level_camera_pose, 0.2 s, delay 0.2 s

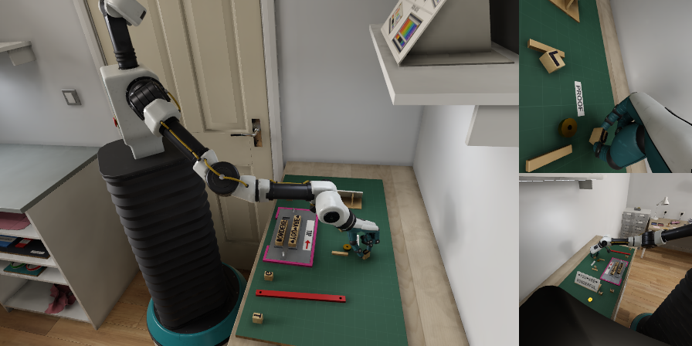R 265 753 721, 19 94 -29, 84 0 54, 9, tips 15 29 124, 16 63 125, 6 44 67, -10 40 60, -21 40 54. Base. Camera 789, -4 52 85, 100 9 0
R566688430519594471584500554009t500500500i500500500m500500500r500500500l500500500 B500500500

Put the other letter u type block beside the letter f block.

R566686430519594471584500554000t501510497i501489497m500500497r500501497l500501497
